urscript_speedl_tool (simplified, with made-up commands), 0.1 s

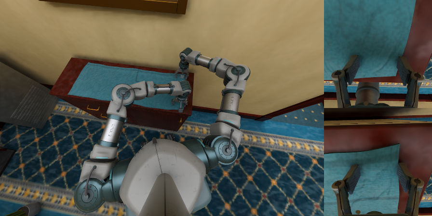R 155 726 564, 1 100 0, 99 -1 -14, 70. L 122 726 321, 1 100 0, 99 -1 -15, 71. Base. Head -16 68. Camera 1578, 0 93 37, 100 0 0

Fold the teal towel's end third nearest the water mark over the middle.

right: speedl(in_tool([0.002, -0.034, -0.021, 0.01, 0.00, -0.04]), a=5)
right: rq_move(95)
left: speedl(in_tool([-0.003, -0.032, -0.011, 0.00, 0.00, 0.00]), a=5)
left: rq_move(92)
set_base([-0.002, -0.004, 0.00])
set_head([0.00, 0.00])
